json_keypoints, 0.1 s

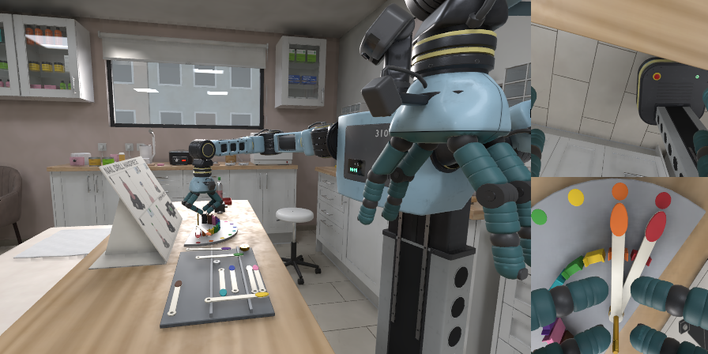R 439 -415 79, 1 0 -100, 99 15 1, 12, tips 19 -14 109, 19 14 109, -19 15 110, -19 -14 109. L 391 349 257, 0 0 -100, 0 -100 0, 112, tips 19 66 131, 19 -66 131, -19 -66 131, -19 66 131. Base. Camera 640 509 336, -42 -90 -13, -91 42 1
{"right": {"points": [438.0, -415.0, 199.2, 423.0, -417.6, 79.1, 454.7, -412.7, 79.4], "thumb": [18.6, -14.0, 108.8], "index": [18.6, 14.3, 108.7], "middle": [-18.6, 14.5, 109.5], "ring": [-18.6, -13.7, 109.0]}, "left": {"points": [391.7, 348.6, 376.7, 391.5, 282.8, 256.6, 391.4, 414.5, 256.7], "thumb": [18.6, 66.1, 131.0], "index": [18.6, -66.1, 131.0], "middle": [-18.6, -66.1, 131.0], "ring": [-18.6, 66.1, 131.0]}, "base": [0.0, 0.0, 0.000]}

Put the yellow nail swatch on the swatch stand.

{"right": {"points": [438.6, -345.0, 209.0, 424.2, -350.5, 88.9, 454.3, -339.5, 89.1], "index": [18.6, 14.4, 108.6], "middle": [-18.6, 14.6, 109.4], "ring": [-18.6, -13.8, 108.9]}, "left": {"points": [392.1, 349.1, 376.4, 392.0, 283.0, 256.6, 391.8, 414.7, 256.3]}, "base": [-0.1, -0.2, 0.000]}
